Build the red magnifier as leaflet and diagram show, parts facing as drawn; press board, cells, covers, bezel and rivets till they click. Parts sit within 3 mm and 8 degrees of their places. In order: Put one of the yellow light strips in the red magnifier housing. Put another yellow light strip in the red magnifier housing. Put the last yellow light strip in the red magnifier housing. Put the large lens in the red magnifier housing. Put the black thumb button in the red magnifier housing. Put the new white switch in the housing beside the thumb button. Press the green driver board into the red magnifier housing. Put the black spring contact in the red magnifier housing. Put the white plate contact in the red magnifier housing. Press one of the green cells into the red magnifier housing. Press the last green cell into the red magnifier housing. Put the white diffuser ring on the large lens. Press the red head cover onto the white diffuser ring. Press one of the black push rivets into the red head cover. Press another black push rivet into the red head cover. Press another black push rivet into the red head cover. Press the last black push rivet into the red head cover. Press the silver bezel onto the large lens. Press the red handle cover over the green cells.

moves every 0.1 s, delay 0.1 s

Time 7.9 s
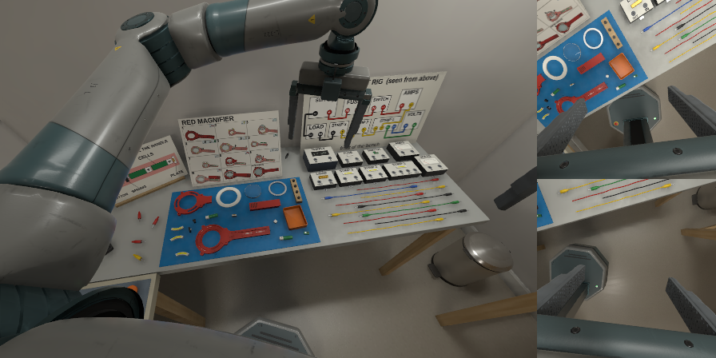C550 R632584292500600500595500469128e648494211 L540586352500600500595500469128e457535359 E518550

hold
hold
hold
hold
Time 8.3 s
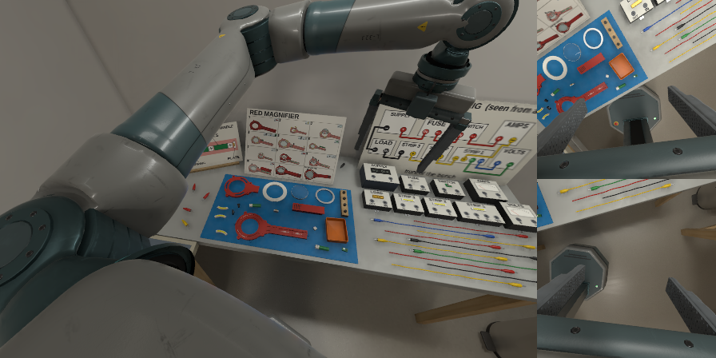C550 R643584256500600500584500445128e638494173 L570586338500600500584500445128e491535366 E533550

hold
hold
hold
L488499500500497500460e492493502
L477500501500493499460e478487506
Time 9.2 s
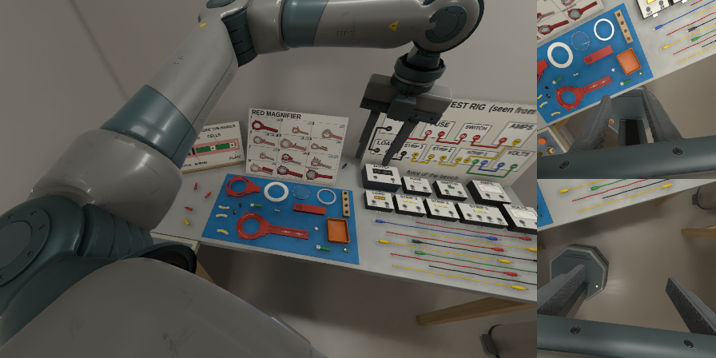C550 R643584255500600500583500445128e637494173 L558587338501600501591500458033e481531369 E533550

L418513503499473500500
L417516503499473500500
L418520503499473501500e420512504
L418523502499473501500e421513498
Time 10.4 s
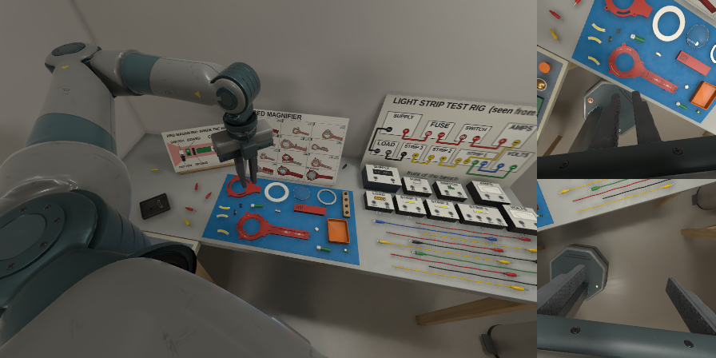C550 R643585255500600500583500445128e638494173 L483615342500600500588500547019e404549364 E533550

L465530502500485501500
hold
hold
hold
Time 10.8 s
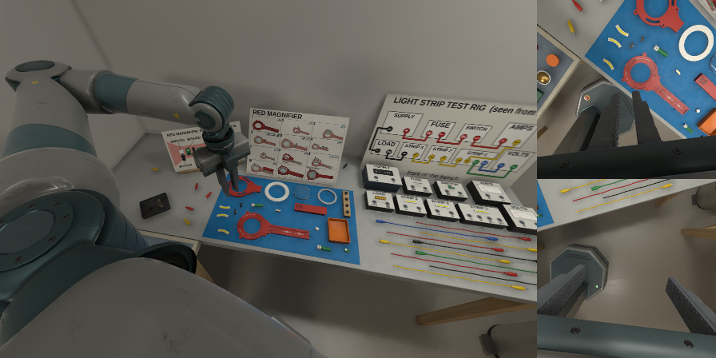C550 R643584255500600500583500445128e639494173 L472624343500600500579500561019e389553354 E533550

L500500499500500500500
hold
hold
L494502499500499500500
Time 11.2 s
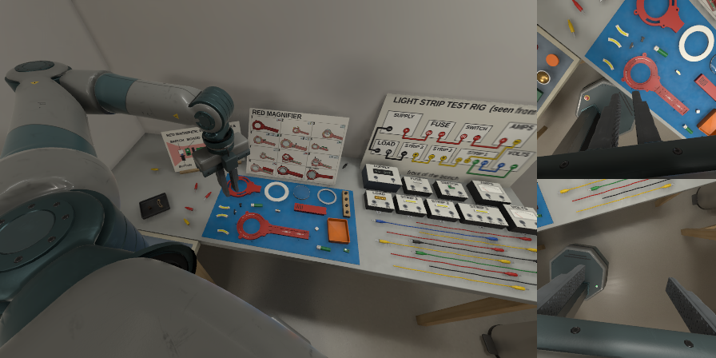C550 R643584255500600500583500445128e638494173 L472625343500600500579500561019e388553354 E533550

L493503499500498500500
hold
hold
hold
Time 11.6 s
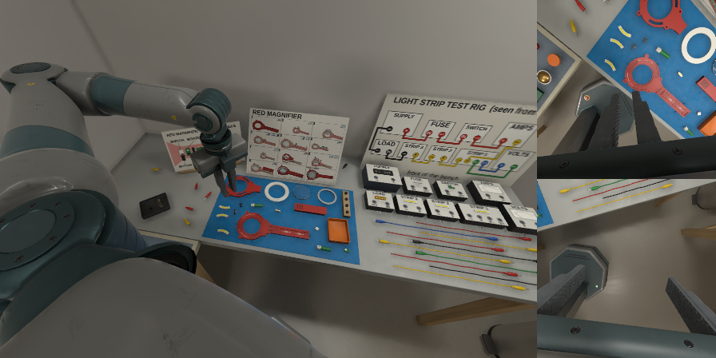C550 R643584255500600500583500445128e638494173 L471626343500600500578500563019e387553353 E533550

hold
hold
hold
L499498499
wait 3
L497501499
L497502499
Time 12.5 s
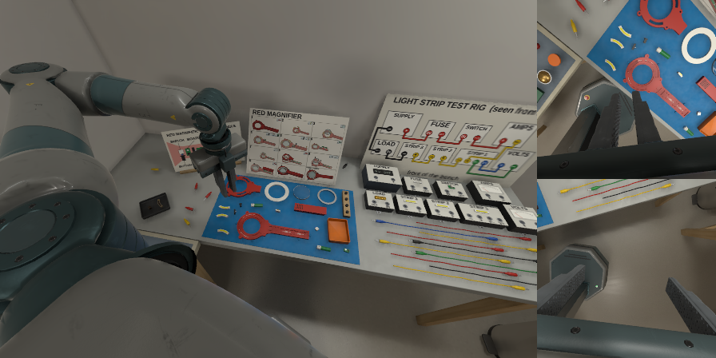C550 R643584255500600500583500445128e638494173 L470625343500600500578501563019e386553353 E533550

L497502499499499500500
hold
hold
hold
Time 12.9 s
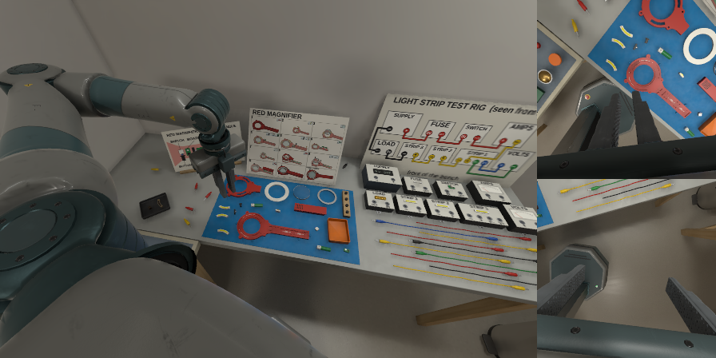C550 R643584255500600500583500445128e638494173 L470626343500600499577501563019e386554352 E533550

L494504500501499500500
L493505500
L493504500500499500500
hold
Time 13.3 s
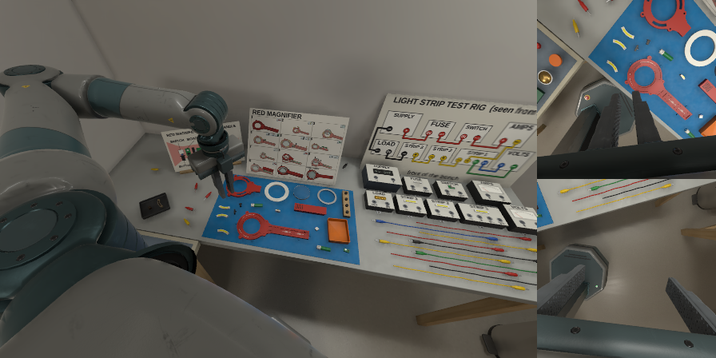C550 R643584255500600500583500445128e638494173 L468627343499600499577501564019e384554351 E533550

hold
L500499499
hold
hold
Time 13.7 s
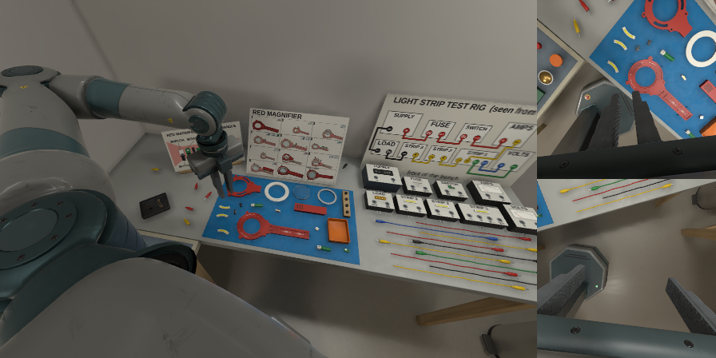C550 R643584255500600500583500445128e638494173 L468627343500600499577501564019e384554351 E533550

L495505499501498500500
L493506499
hold
hold
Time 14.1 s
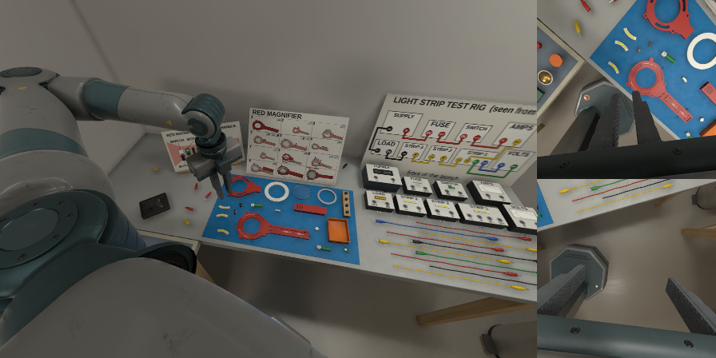C550 R643584255500600500583500445128e638494173 L467629343499600499576501565019e383554350 E533550

hold
hold
L500507500500498499500
L500517500500496499500
L499532499500493499500
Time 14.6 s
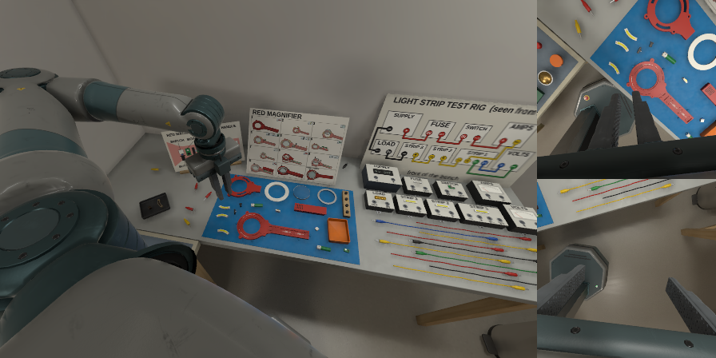C550 R643584255500600500583500445128e638494173 L467630343500600500575501566019e382555349 E533550

L498543498500491500500
L496554498500489500500
L494561498501487500500
L491565497501486500500e505519502
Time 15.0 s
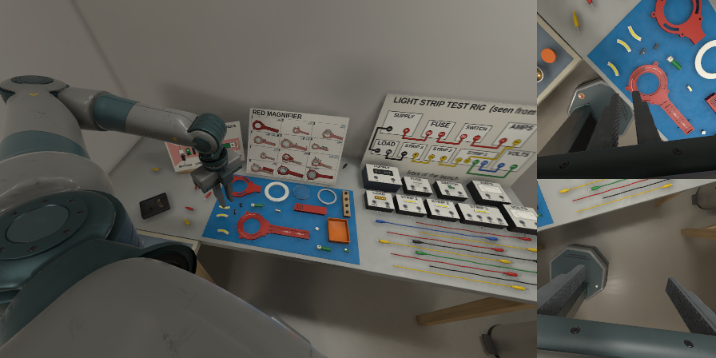C550 R643584255500600500583500445128e638494173 L466642344500600499569501573019e383559350 E533550

L488566496501486500500
L486563495501487499500
L485559494500488499500
L485550494500490499500
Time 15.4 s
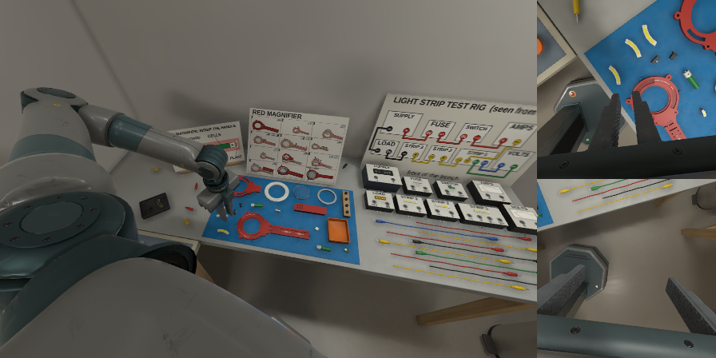C550 R643584255500600500583500445128e638494173 L463664343500600500557501583019e384566350 E533550

L487542495500491500500
L491530497501493500500
L494520498
L497510498
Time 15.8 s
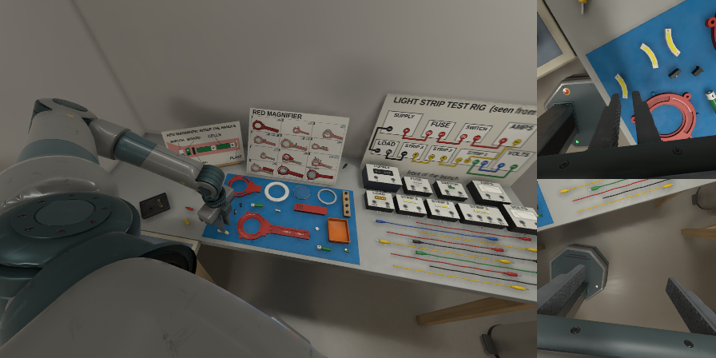C550 R643584255500600500583500445128e638494173 L459678341500600499548501588019e385571349 E533550

L498504498500499500500
hold
hold
hold
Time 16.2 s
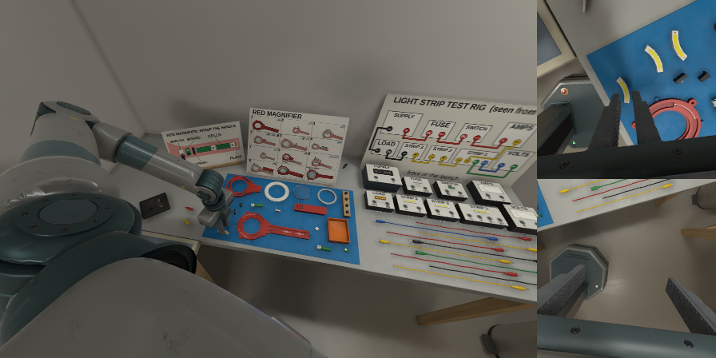C550 R643584255500600500583500445128e638494173 L458682341500600500545500589019e385572349 E533550

L498501500500496500500
L497503501500493500500
L497508501
L498511500
L499512499
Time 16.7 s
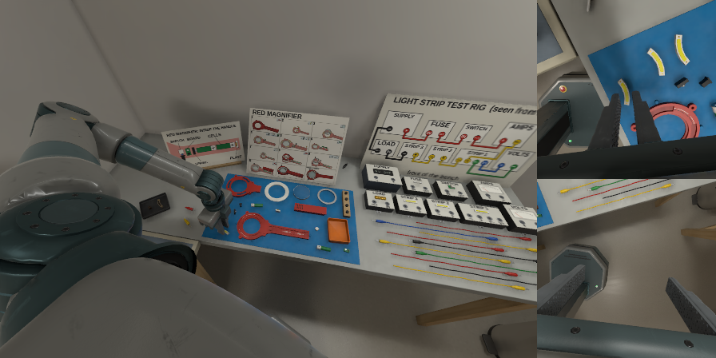C550 R643584255500600500583500445128e638494173 L458683341500600500541500591019e385572349 E533550

L499511499
L499508500
hold
L500502499
